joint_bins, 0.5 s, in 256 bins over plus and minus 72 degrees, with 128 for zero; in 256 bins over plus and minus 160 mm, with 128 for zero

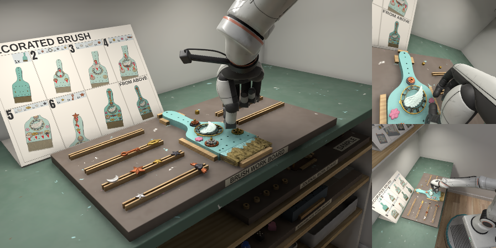R joints 42 5 119 -45 29 48, 460 -409 853, 2 -2 -100, 39 -92 3, 6, tips 24 47 154, 25 87 157, 9 61 101, -14 57 88, -31 57 80. Torso joints 369. Base. Camera 183 320 1205, 44 -80 -41, -89 -46 -4

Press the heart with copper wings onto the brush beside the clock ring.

135 123 133 193 115 44 11 128 128 128 128 127 128 128 128 129 128 128 131 129 128 131 128 128 128 128
